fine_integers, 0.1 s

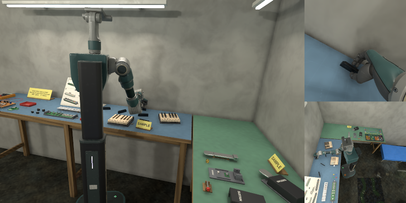R 601 -343 24, 10 -5 -99, 88 -46 11, 23, tips 15 28 124, 24 66 125, 7 66 125, -10 40 62, -22 39 57. Base. Camera -1089 -217 590, 95 -13 -28, -12 -99 5
60144,-34344,2412,26028,15854,891,2332,1503,2778,12434,2371,6574,12488,670,6647,12509,-1012,4039,6171,-2173,3949,5686,0,0,0

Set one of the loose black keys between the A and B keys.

60152,-34404,2921,26027,15853,894,2390,1516,2746,12437,2370,6615,12487,667,6661,12507,-1007,4041,6311,-2132,3927,5948,20,-9,1
